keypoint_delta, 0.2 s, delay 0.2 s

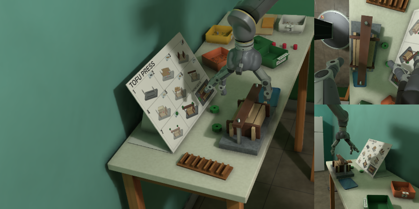R 199 850 1293, -1 100 0, -92 -1 39, 127, tips 0 -78 176, 30 124 157, 0 73 178, -30 124 157. Base. Camera 1015, -7 55 83, 99 12 0

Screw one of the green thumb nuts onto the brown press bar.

R456489506484500543519502455t500511500i500500500m500481500r500501500 B500500500
